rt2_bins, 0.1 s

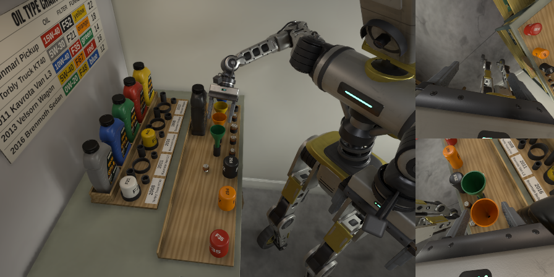R 239 -405 139, 48 44 -76, 68 -73 0, 72. L 333 216 354, 0 0 -100, 0 -100 0, 110. Base. Camera 690 278 812, -36 -62 -69, -86 50 0

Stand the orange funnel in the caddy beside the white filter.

0 128 128 128 128 128 128 134 128 128 128 128 128 128 0 128 128 128
